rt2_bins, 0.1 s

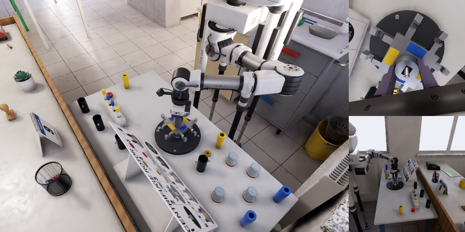R 582 61 104, 0 -1 -100, -84 -55 0, 41. Base. Camera 1035 432 774, -51 -44 -74, -68 74 2

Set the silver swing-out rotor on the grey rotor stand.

0 127 128 125 128 128 128 182 128 128 128
